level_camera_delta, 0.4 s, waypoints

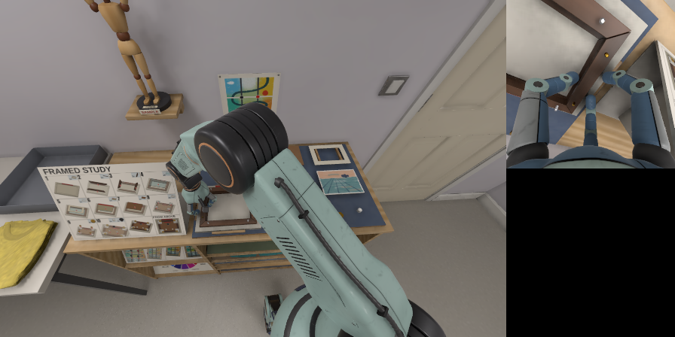R -207 691 342, 0 100 0, -100 0 -7, 41, tips 0 -29 146, 25 15 146, -25 15 146. Base. Camera 737, 0 80 61, 100 0 0

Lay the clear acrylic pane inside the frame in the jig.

R510467503500500500499t500500500i500500500m500500500
